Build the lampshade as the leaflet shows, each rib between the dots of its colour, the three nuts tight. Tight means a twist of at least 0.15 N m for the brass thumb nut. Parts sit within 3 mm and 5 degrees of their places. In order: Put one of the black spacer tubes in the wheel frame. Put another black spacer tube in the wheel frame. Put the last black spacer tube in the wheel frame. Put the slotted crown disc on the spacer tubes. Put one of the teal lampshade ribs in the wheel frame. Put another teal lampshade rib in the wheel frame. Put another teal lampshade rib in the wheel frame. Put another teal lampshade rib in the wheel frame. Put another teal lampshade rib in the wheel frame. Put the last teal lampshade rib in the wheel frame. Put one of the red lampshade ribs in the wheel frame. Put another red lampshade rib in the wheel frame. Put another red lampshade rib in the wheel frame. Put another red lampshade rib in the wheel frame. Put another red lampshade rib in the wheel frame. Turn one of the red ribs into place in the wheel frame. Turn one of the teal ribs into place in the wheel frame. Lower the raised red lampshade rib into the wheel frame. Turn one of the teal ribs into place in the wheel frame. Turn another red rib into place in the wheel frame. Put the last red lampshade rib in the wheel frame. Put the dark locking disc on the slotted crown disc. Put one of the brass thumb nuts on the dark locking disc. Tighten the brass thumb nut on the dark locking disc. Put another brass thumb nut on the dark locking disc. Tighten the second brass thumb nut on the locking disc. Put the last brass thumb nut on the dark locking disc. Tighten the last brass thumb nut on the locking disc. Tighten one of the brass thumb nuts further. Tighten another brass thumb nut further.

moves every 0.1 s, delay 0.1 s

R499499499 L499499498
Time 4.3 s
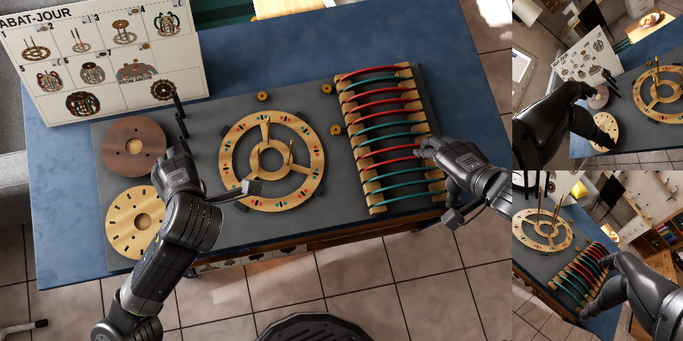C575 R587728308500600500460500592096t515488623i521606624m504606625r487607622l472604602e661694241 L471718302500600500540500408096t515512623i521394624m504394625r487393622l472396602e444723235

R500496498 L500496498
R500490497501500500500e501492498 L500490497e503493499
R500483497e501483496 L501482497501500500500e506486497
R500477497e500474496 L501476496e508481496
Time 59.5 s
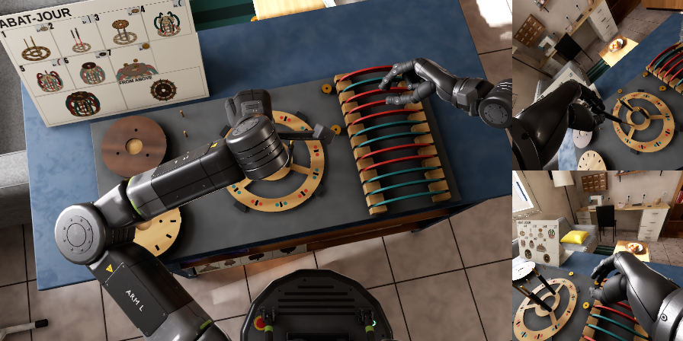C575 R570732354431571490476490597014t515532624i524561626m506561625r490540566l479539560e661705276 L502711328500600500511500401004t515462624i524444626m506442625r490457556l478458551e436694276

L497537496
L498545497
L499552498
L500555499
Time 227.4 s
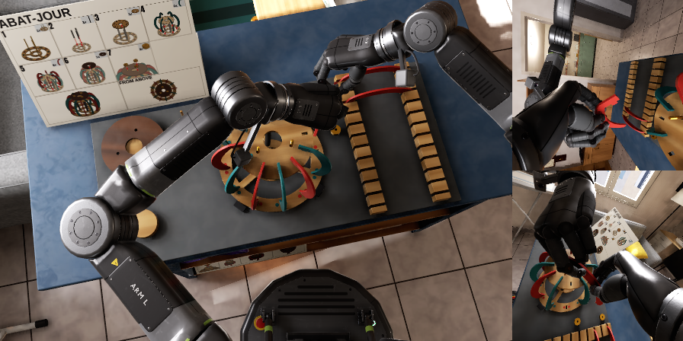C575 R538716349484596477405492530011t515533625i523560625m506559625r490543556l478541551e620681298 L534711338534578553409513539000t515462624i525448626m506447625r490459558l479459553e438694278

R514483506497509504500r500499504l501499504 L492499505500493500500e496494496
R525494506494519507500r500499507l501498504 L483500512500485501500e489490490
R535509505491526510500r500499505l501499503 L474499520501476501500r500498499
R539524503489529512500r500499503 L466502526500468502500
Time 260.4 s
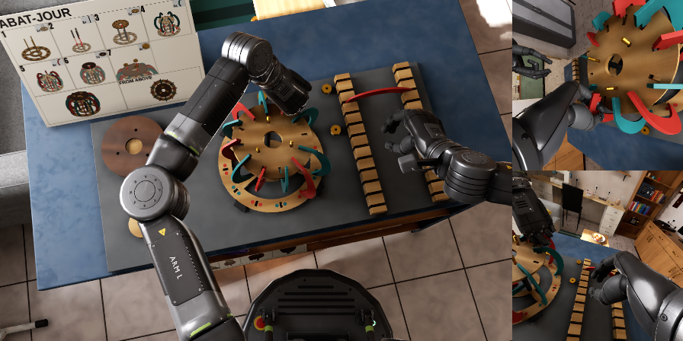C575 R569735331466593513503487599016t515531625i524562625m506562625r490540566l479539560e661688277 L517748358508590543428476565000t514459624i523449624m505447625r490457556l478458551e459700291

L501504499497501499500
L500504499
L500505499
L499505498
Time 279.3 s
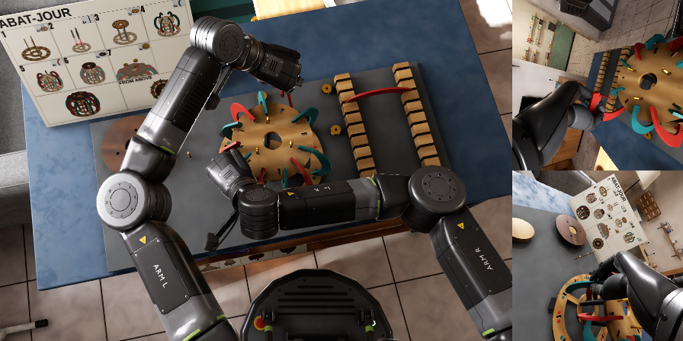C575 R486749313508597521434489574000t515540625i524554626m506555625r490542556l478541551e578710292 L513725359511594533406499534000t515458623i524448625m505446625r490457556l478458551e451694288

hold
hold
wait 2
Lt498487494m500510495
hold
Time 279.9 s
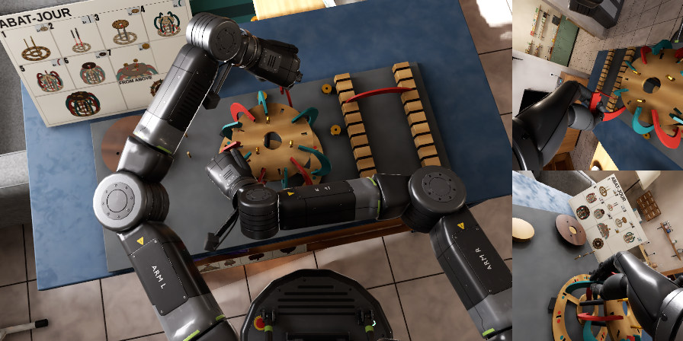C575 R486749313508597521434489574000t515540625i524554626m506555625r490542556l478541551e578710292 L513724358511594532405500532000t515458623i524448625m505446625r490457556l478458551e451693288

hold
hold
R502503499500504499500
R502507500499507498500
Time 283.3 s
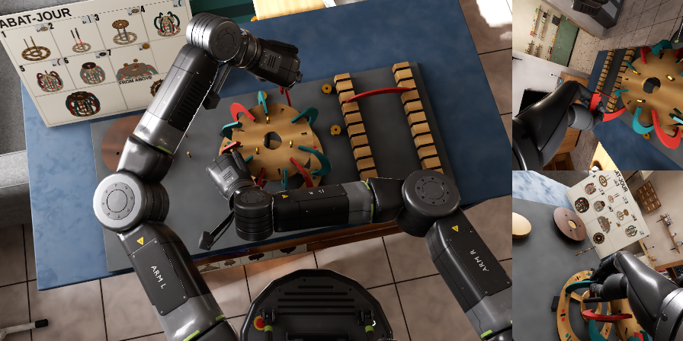C575 R486754314511597520438491578000t515540625i524554626m506555625r490543556l478542551e576712291 L513724358511594532405500532000t515458623i523449625m505447625r490457556l478458551e451693288

R501501498t501505499i499498499m500498499
Rt500499500i500501500m500501500
Rt500499500i500501500m500501500
Rt500498500i500502500m500502500
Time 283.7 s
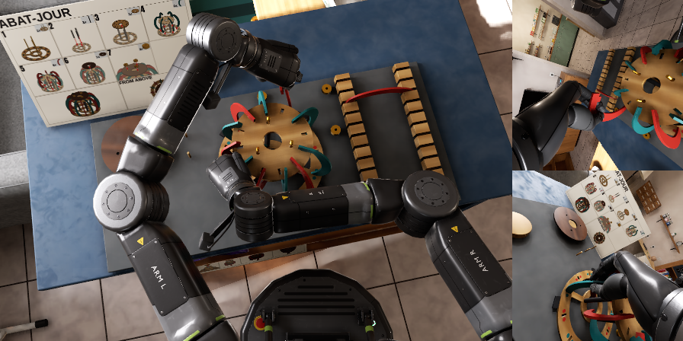C575 R486754313511597520439491578003t515538625i524555626m506556625r490543556l478542551e576713290 L513724358511594533405500532000t515458623i523449625m505447625r490457556l478458551e451693288

Rt500498500i500502500m500502500
Rt500494500i500506500m500505500r500499501l500499501
Rr500500503l500500503
Rt501497500r500499504l500499504
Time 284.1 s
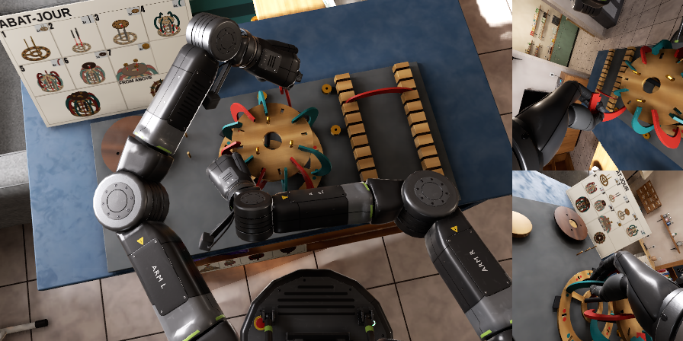C575 R486754313511597520438491578011t514534625i524559626m506560625r490542557l478541552e576713290 L513724358511594532405500532000t515458623i523449625m505447625r490457556l478458551e451693288

Rr500497504l501497504
Rt500500499r500498506l501498504
R502499500r500499506l501499503
Ri499500500r500501505
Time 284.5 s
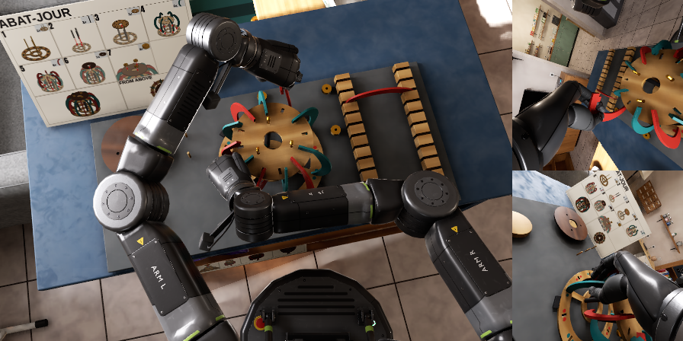C575 R486754313511597520438491578014t515532625i524562626m506562625r490540562l478539557e576713290 L513724358511594532405500532000t515458623i523449625m505447625r490457556l478458551e451693288

R502499500r500500504l501500502
Rr500501504
Rl500500501
hold
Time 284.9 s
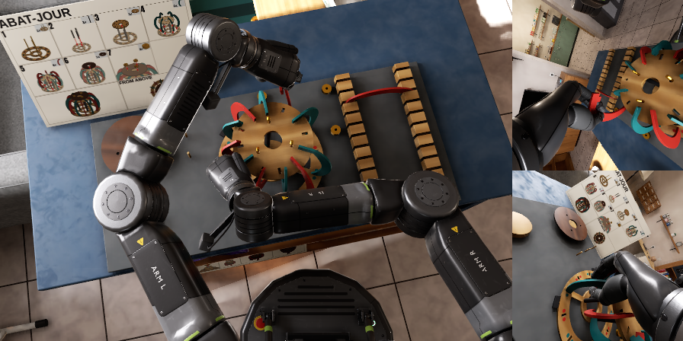C575 R486754313511597520438491578015t515532624i523562626m506562625r490540567l479539560e576712291 L513724358511594533405500532000t515458623i523449625m505447625r490457556l478458551e451693288

hold
R499495497r500500501
R495488494
R489479489r500500499e486485498
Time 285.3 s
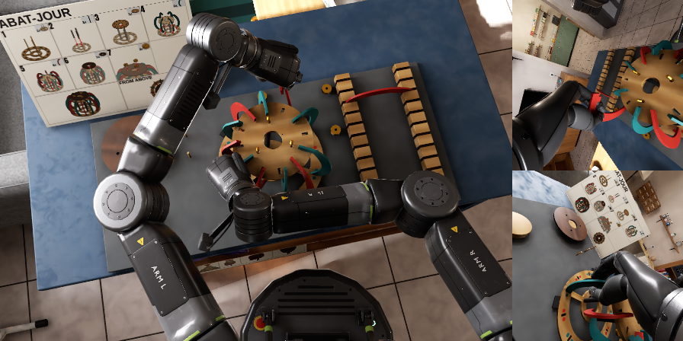C575 R485752313511597520439491578015t515532624i523562626m506562625r490540568l478539560e575712290 L513724359511594532405500532000t515458623i523449625m505447625r490457556l478458551e451693288

R487475486501500499500t500497500i500503500m500503500r500500498e484474499 Lt497486494
R494482484507496495500t500496500m500504500e486475499 Le498497499
R504494484514492490500i500503500m500503500
R513504486518490487500e496500498
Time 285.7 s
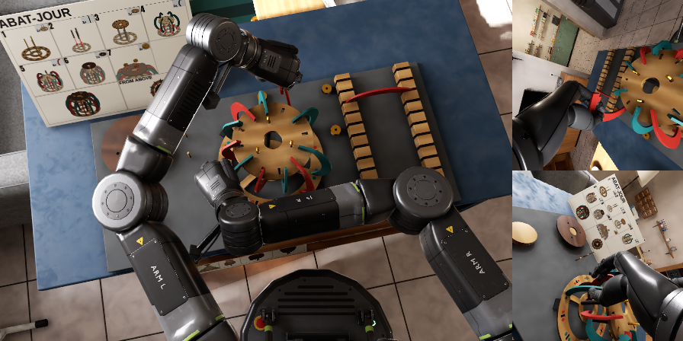C575 R483746307517594530434488574021t515529624i523565626m506565625r490540566l478539560e570703290 L513724358511594533405500532000t514459623i523449625m505447625r490457556l478458551e451692288

R517509487519489486500e499513497 L502499500
R518512488519489485500e500519496
R517512488520489485500e501520496
R517512488520489485500e503520496
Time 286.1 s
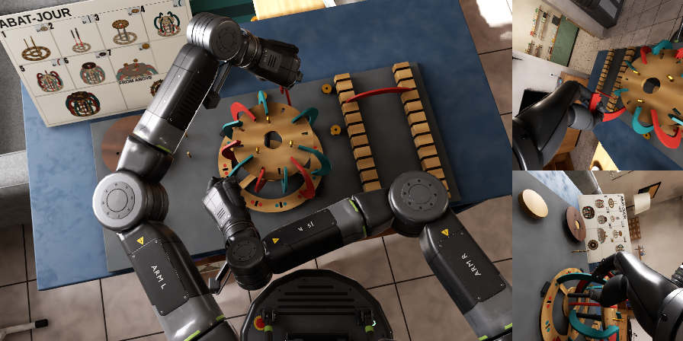C575 R490750303528577558420485558022t515528624i523565626m506565625r490540566l478539560e570709289 L513724359511594532405500532000t514459623i523449625m505447625r490457556l478458551e451692288

R518512488520489485500e505521496
R517512490520489485500e506520496
R515513492520489485500e506519496
R511511497520489486500e506517496
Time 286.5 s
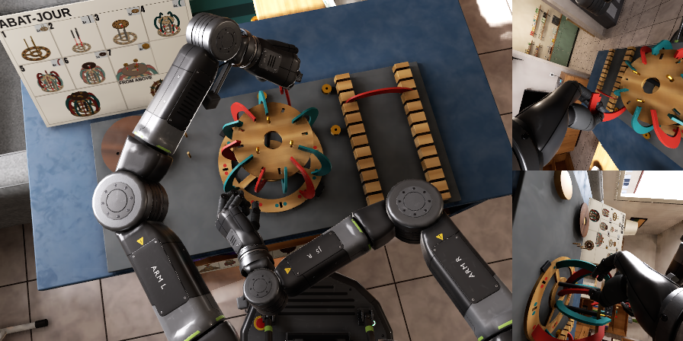C575 R496754300530549582409489540022t515528624i523565626m506565625r490540566l478539560e573718288 L513724358511594532405500532000t514459623i523449625m505447625r490457556l478458551e451692288

R507509500518490487500e506515496
R504505501512494491500e504510497
hold
hold
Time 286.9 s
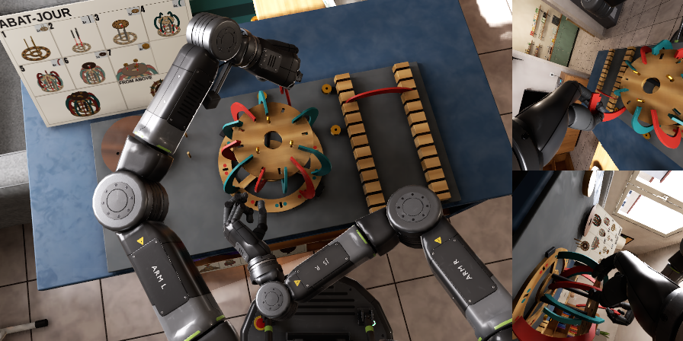C575 R498756301527530591405495530022t515528624i523565626m506565625r490540566l478539560e575722286 L513724359511594532405500532000t514459623i523449625m505447625r490457556l478458551e451692288

hold
hold
R501499499
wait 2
R503500505e505506500
R505501512500501500500e510512499
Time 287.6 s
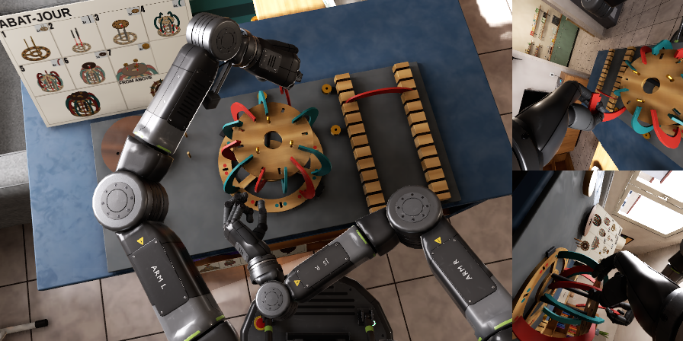C575 R498756302527530591405495530022t515528624i523565626m506565625r490540566l478539560e575723287 L513724359511594533405500532000t514459623i523449625m505447625r490457556l478458551e451692288

R507503515500502500500e512513499
R506503513e510509499
R506503511500501500500e510508499
R506502509e509507499
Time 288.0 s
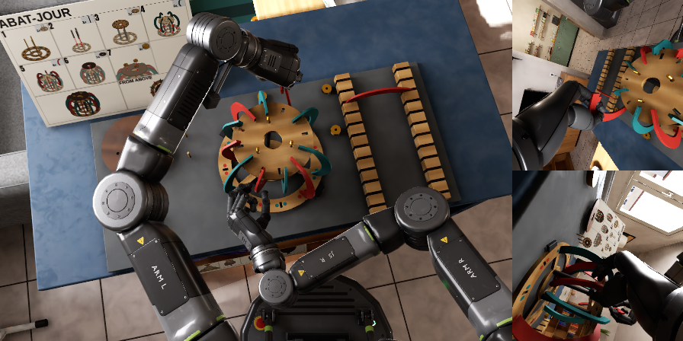C575 R500758308529531591405496532022t515528624i523565626m506565625r490540566l478539560e580727286 L513724359511594532405500532000t514459623i523449625m505447625r490457556l478458551e451692288

R504501506e506505500
Rt500502500i500497500m500497500
R501499499t500504500i500494500m500495500
Rt500504500m500495500e502506497
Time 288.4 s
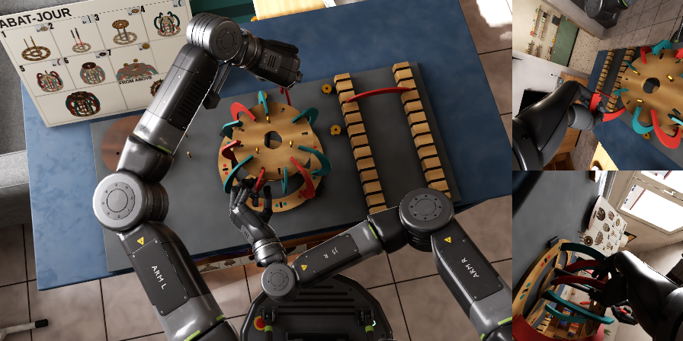C575 R501758310529531591405496532018t515530624i523562626m506563625r490540566l478539560e582728286 L513724359511594532405500532000t514459623i523449625m505447625r490457556l478458551e451692288

Rt500504501i500494500m500495500e503510495
Rt500503501i500494500m500495500
Rt500504500i500494500m500495500
Rt500506500i500493500m500494500
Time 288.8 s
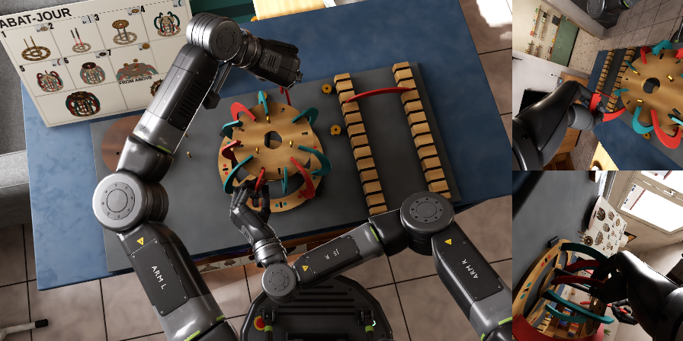C575 R501758310529531591405496532006t515534625i524555626m506556626r490540566l478539560e583731285 L513724359511594533405500532000t514459623i523449625m505447625r490457556l478458551e451692288

Rt500506500m500494500e501503498
Rt500502499i500497499m500499499
Rt501508497i499495498m500497498r500500499l500500499
Rt502516494i498494497m499495496r500500497l501500497
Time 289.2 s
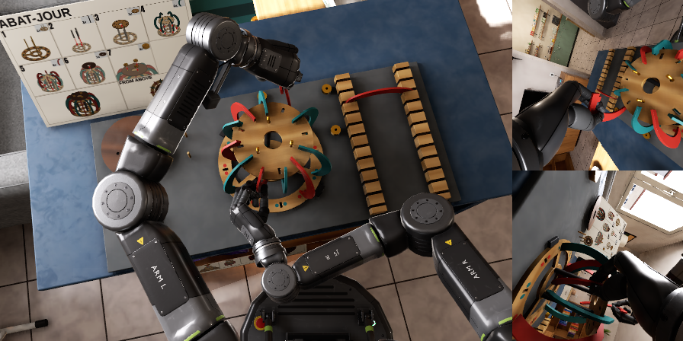C575 R501758310529531591405495532002t514535625i523550625m506554625r490540566l478539559e583732284 L513724359511594532405500532000t514459623i523449625m505447625r490457556l478458551e451692288

Rt503520492i499495497m499492495
Ri499496498m499493496r500500497l501501497
R501498499t504519493i499496498r500500497
R500494497497500501500i498496498r500500497l501500498
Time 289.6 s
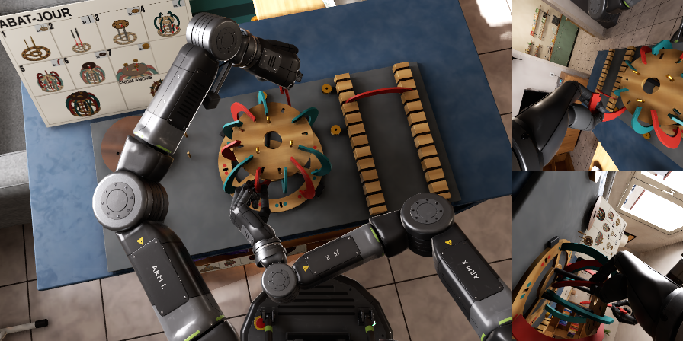C575 R501758310529531591405496532000t514536624i523549625m506553625r490540562l479540556e583732284 L513724359511594532405500532000t514459623i523449625m505447625r490457556l478458551e451692288

R500490496494500502500i499496498r500500497l500500498e502505497
R500487495490501503500e502511493
R499486494487502504500i499495497r500501497l500500498e501514491
R499485494484502504500e498510493
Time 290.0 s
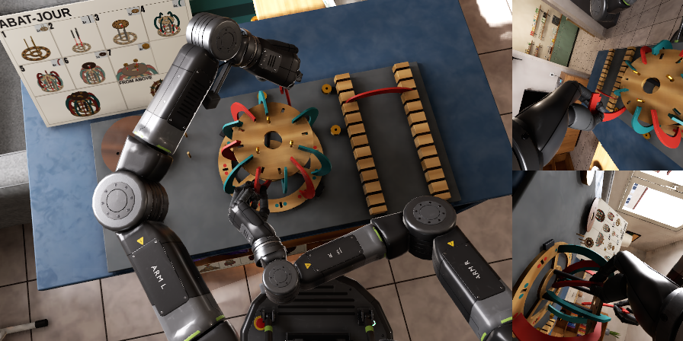C575 R501754308529544585406496534000t514536624i523549625m506553625r490540559l479540553e584735282 L513724359511594532405500532000t514459623i523449625m505447625r490457556l478458551e451692288

R499486495483502505500i499496497r500501498l500501498e497504497
R499487497483503506500e496500499 Lt496486494i499504498m500512493
R499488498483503507500i498494497r499501498e497495502
R499490499485504509500e500492505
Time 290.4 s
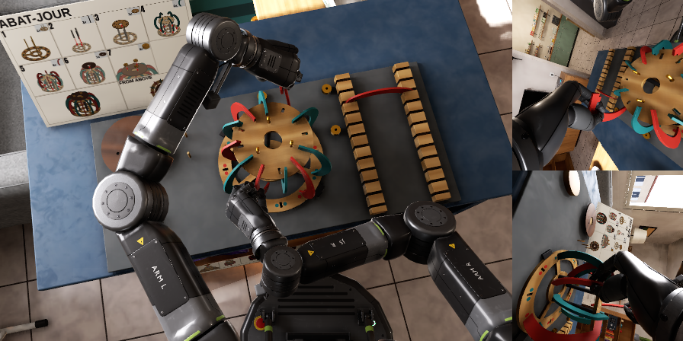C575 R500750306527566570408498538000t515538624i524552625m506553625r490542557l478541552e583736282 L513724359511594532405500532000t514459623i523450624m505447625r490457556l478458551e451692288

R500493500487505511500t502517494i497491497r500501499l500501499e503491507
R501498500490505511500e506492507
R501501500493504509500e506493507
R501502500496503505500
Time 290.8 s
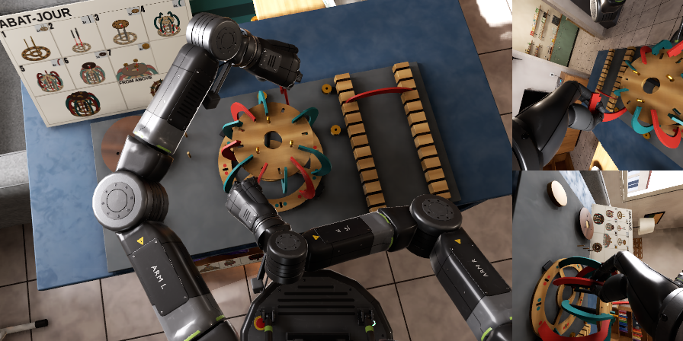C575 R499750306521579557411491545000t515538624i524552626m506553625r490542556l478542551e585732285 L513724359511594532405500532000t514459623i523450624m506447625r490457556l478458551e451692288

hold
hold
hold
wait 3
R501498499498495501500e508491507 Li500503499
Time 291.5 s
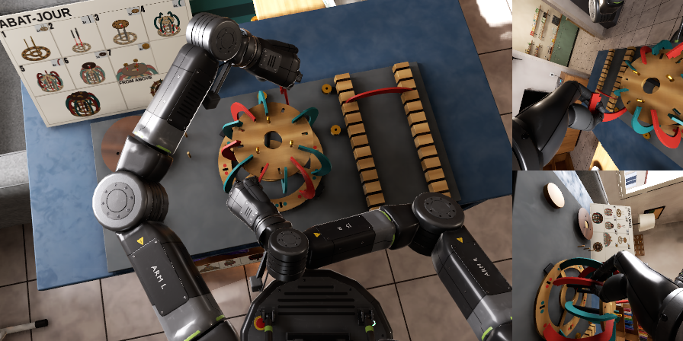C575 R499750306520580556412490546000t515538624i524552626m506553625r490542556l478542551e585732285 L513724359511594532405500532000t514459623i523450624m506447625r490457556l478458551e451692288

R502498499495490501500e515483513
R503499500495489500500e517481515
R503501500496491500500e514483512
R502500500497495500500
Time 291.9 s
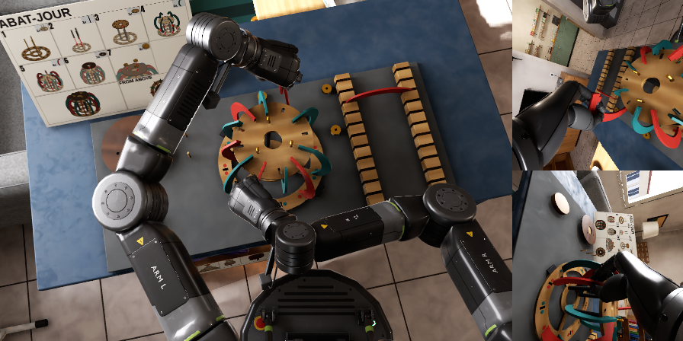C575 R499750306513583554407492535000t515538624i524552626m506553625r490542556l478542551e592725290 L513724359511594532405500532000t514459623i524450624m506447625r490457556l478458551e451692288

Ri498490496m500494498r499501500
hold
hold
hold
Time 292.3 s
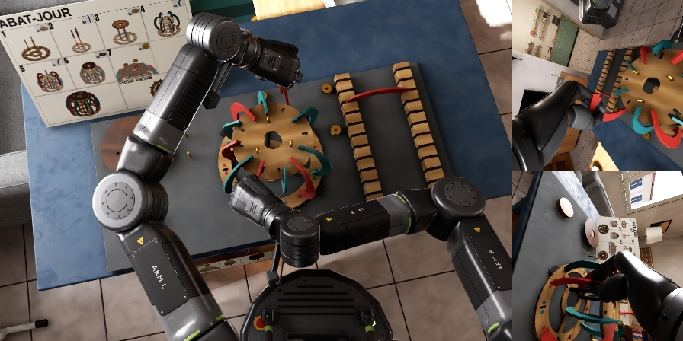C575 R499751306512584552406493533000t515538624i525552626m506554625r490543556l478542551e592724291 L513724359511594532405500532000t514459623i524450624m506447625r490457556l478458551e451692288

hold
hold
R502501499503501502500
R502502498505503504500
R502501498504502503500
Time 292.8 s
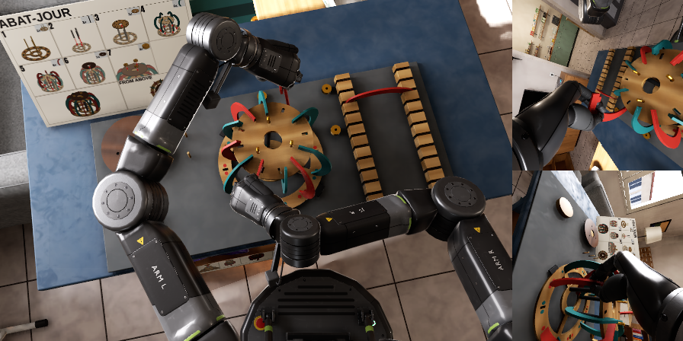C575 R500751306511583554406490534000t515538624i525552626m506554626r490543556l478542551e593726290 L513724359511594532405500532000t514459623i524450624m506447625r490457556l478458551e451692288

R501500498
R501501499 Lt497486494i499502499
R501502499
R501502500
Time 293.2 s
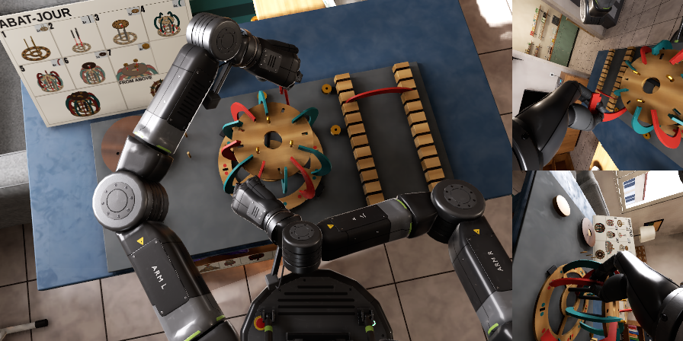C575 R500752306510582556407488535000t515538624i525552626m506554626r490543556l478542551e593727290 L513724359511594532405500532000t514459623i523450624m506447625r490457556l478458551e451692288

R501501499
R501501499
hold
hold
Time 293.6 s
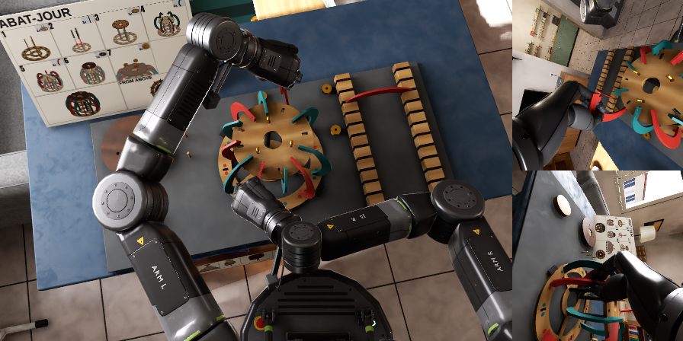C575 R500752306510582556407488535000t515538624i525551626m506554626r490543556l478542551e593727290 L513724358511594533405500532000t514459623i523450624m506447625r490457556l478458551e451692288

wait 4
R501498499m499493496
R501495499
R501495499501500501500
hold
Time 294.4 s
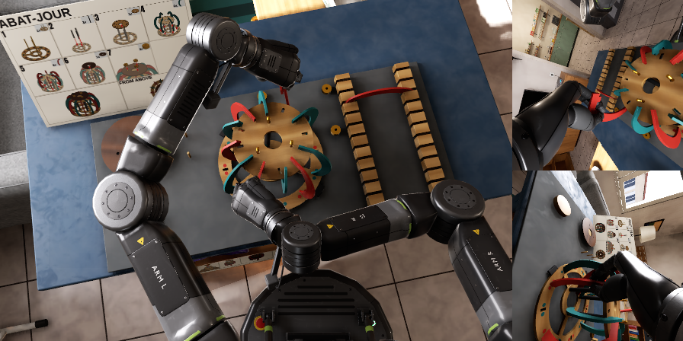C575 R500752306510582556407488535000t515538624i525551626m506554625r490543556l478542551e593727290 L513724359511594532405500532000t514459623i523450624m506447625r490457556l478458551e451692288

hold
hold
Rt503517494i496490496
hold
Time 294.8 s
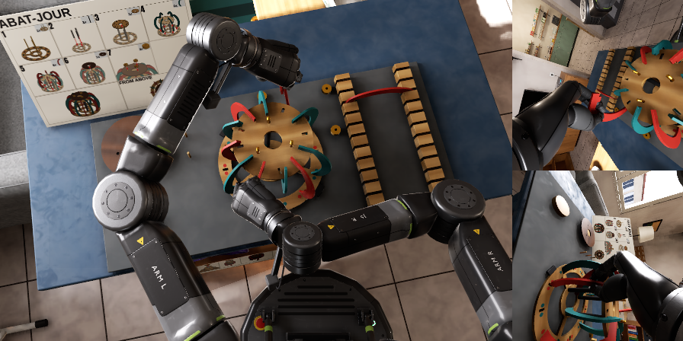C575 R500751306510582556407487535000t515538624i524552626m505553625r490543556l478542551e593727290 L513724359511594532405500532000t514459623i523450624m506447625r490457556l478458551e451692288

hold
R501498500499500500500
hold
R501499500 Lt498485494m500513493
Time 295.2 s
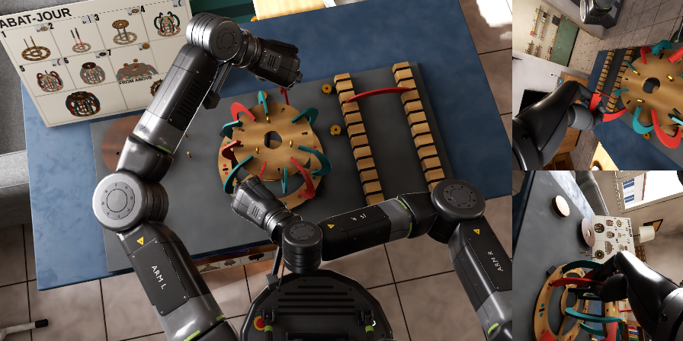C575 R500751306510583556407487535000t515538624i523552626m505553625r490543556l478542551e593726290 L513724359511594532405500532000t514459623i523450624m506447625r490457556l478458551e451692288

R501501499
R501502499 Lm498512493
R501502499
hold
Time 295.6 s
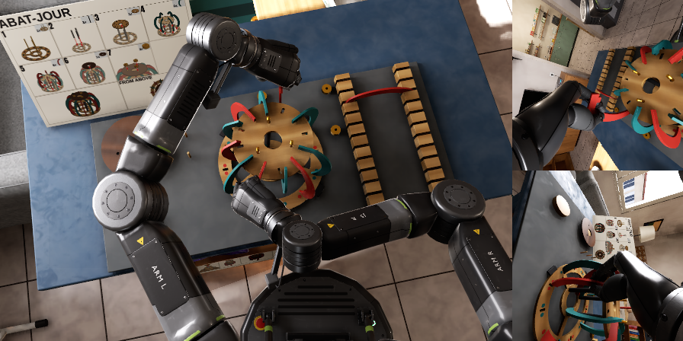C575 R500752306510583556407487535000t515538624i523552626m505553625r490543556l478542551e593727290 L513724359511594532405500532000t515459623i523450624m508446625r490457556l478458551e451692288

R501500499
hold
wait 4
R501496499
R501493499
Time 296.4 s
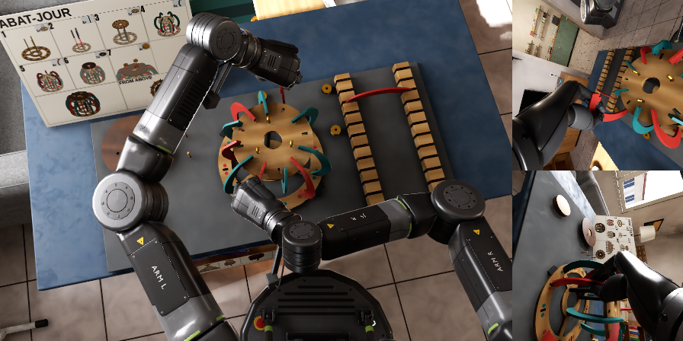C575 R500752306510583556407488535000t515538624i523552626m505553625r490543556l478542551e593727290 L513724359511594532405500532000t515459623i523450624m507446625r490457556l478458551e451692288

R501494499499500500500
R501497499
Lt499485494i500501500m498513493
hold
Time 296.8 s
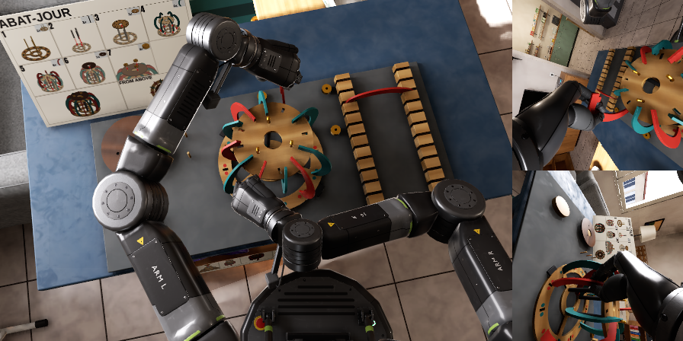C575 R500751306510583555407488535000t515538624i523552626m505553625r490543556l478542551e593726290 L513724359511594532405500532000t515459623i523450624m507446625r490457556l478458551e451692288

hold
R500498499499499499500t502517494m500494497e501491505
R500498498498497499500e501486507
R501499499498497499500
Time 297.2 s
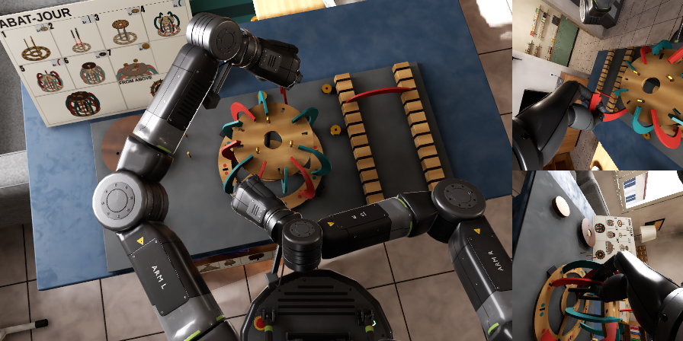C575 R499751306510583554407489534000t514538624i523552626m506553625r490543556l478542551e593723291 L513724359511594532405500532000t515459623i524449625m506447625r490457556l478458551e451692288

R502501499e502491504
R502501499
R501501499
R501502499
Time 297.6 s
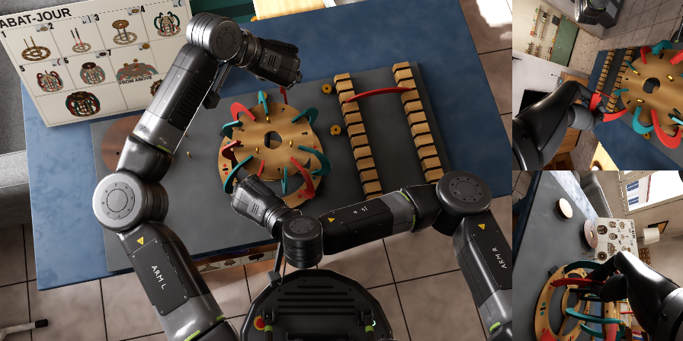C575 R499751306509584553406490532000t514538624i523552626m506553625r490543556l478542551e594721292 L513724359511594532405500532000t515459623i524449625m506447625r490457556l478458551e451692288

R501502499
R501501499
R501500499
hold
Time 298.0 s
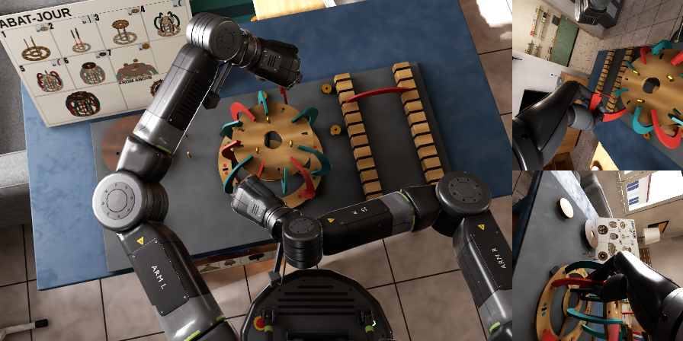C575 R499753306509584553406490532000t514538624i523552626m506553625r490543556l478542551e594722292 L513724359511594532405500532000t515459623i524449625m506447625r490457556l478458551e451692288

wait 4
R501496499
R501493499
hold
hold
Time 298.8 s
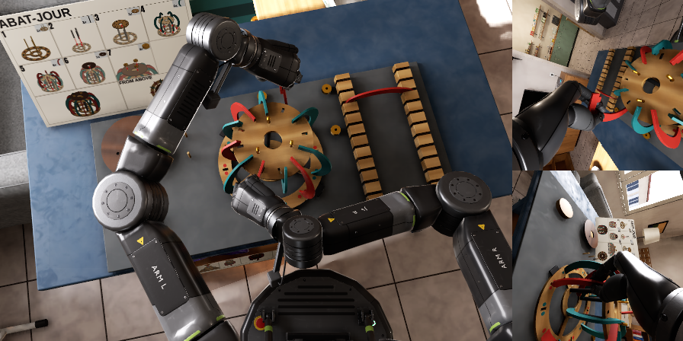C575 R499751306509584553406490532000t514538624i523552626m506553625r490543556l478542551e594721292 L513724359511594532405500532000t515459623i524449625m506447625r490457556l478458551e451692288

hold
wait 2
R501499498501501502500
R501500498501502503500
R502502499
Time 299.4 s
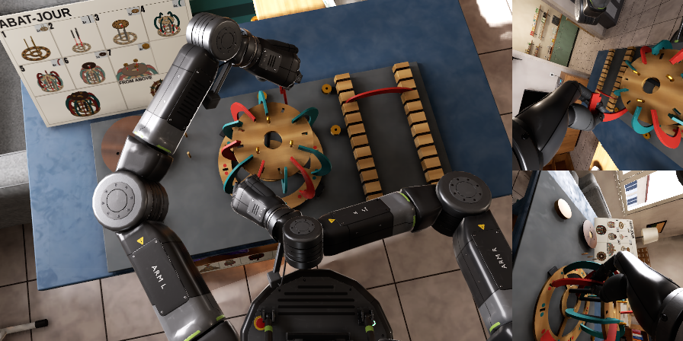C575 R499751306508584554406488533000t514538624i523552626m506553625r490543556l478542551e594722292 L513724359511594532405500532000t515459623i524449625m506447625r490457556l478458551e451692288

R502502499
R501502499
hold
R501501499
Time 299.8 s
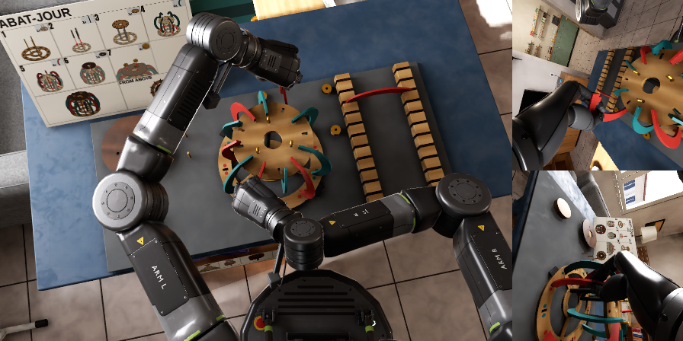C575 R499752306508584554407487534000t514538624i523552626m506553625r490543556l478542551e594723292 L513724359511594532405500532000t515459623i524449625m506447625r490457556l478458551e451692288

Lt500485494i499502499
hold
hold
hold
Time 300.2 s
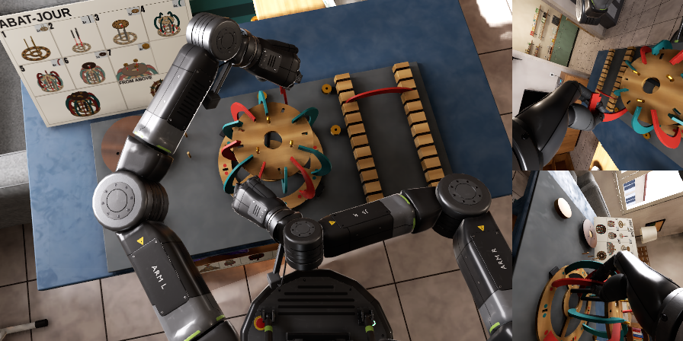C575 R500753306508584554407488534000t514538624i523552626m506553625r490543556l478542551e595723292 L513724359511594532405500532000t515459623i523449624m506447625r490457556l478458551e451692288

hold
hold
hold
R501500499
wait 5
R501500499
R501501499
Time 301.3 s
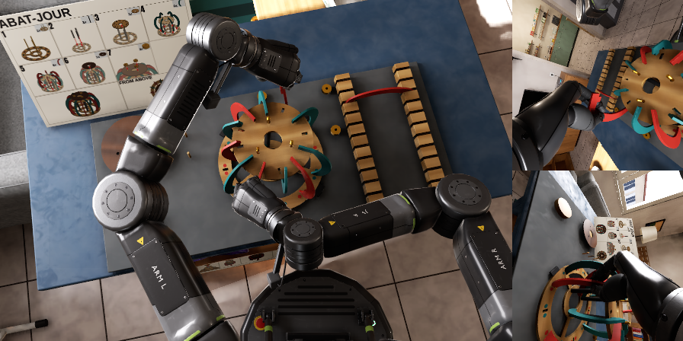C575 R500753306508584554407487534000t514538624i523552626m506554625r490543556l478542551e595723292 L513724359511594532405500532000t515459623i523449624m506447625r490457556l478458551e451692288

R501502499
R501502499t501512496i499492497m500496499
R501501499t500504499i500497499m500499500
R501500499t500499500i500501500m500501500
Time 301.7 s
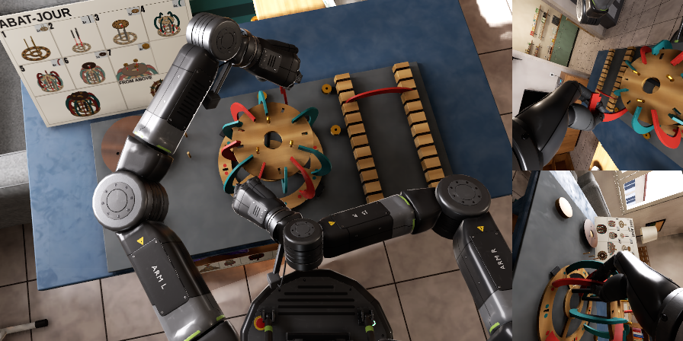C575 R500754306508584554407487534000t514537624i523552626m506554625r490543556l478542551e595724291 L513724359511594532405500532000t515459623i523449624m506447625r490457556l478458551e451692288

Rt500499500
Rt500498500i500502500m500502500
Rt500498500i500503500m500502500
Rt501495500i499507500m500505500r500499501l500499501
Rt501496500i500508500m500505500r500500503
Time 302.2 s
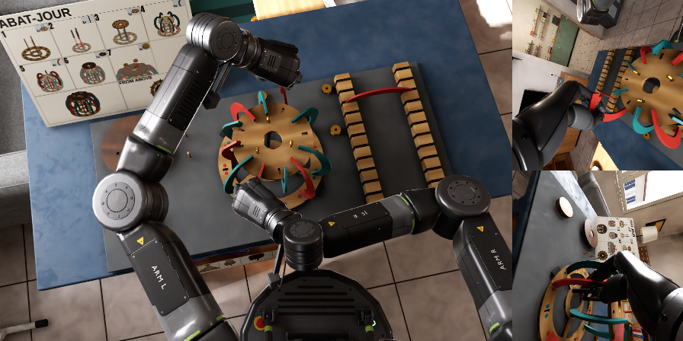C575 R500755306508584554407488534007t514534624i523555626m506557625r490543556l478542551e595724291 L513724359511594532405500532000t515459623i523449624m506447625r490457556l478458551e451692288

Rt501499500i500505500r500499504l500499504
R501498498l501499503
R499493495i501500500r501497504l501499506
R498487491501500500500t500499500i501502500m500502500r500498504
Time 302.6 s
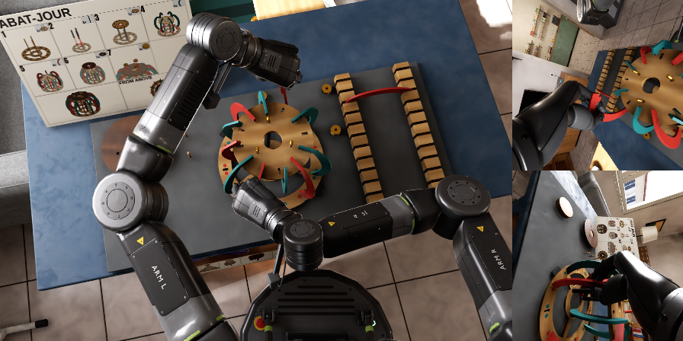C575 R500754305508584554407488534014t515532624i523561626m506561625r490542560l478540554e594724291 L513724359511594532405500532000t515459623i523449624m506447625r490457556l478458551e451692288

R498480485502499500500t500496500i500504500m500504500r500499505l501499504
R501478481505497499500r500500502l500500502
R510489485512493497500r500500502e504489505
R519503491519489496500e519500503
